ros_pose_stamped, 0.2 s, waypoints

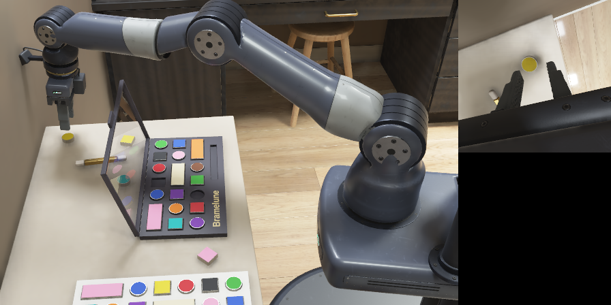R 743 -115 53, 11 2 -99, 17 -99 0, 37. Base. Camera 252 829 781, 10 -76 -64, -99 -13 -1
pose: {position: {x: 0.7431, y: -0.1147, z: 0.0534}, orientation: {x: -0.995, y: -0.085, z: -0.055, w: 0.003}}
gripper: {position: 0.0372}
base: {forward: 0.0000, left: 0.0000, turn_left: 0.000}

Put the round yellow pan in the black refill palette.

pose: {position: {x: 0.7427, y: -0.1065, z: 0.0506}, orientation: {x: -0.995, y: -0.084, z: -0.061, w: 0.003}}
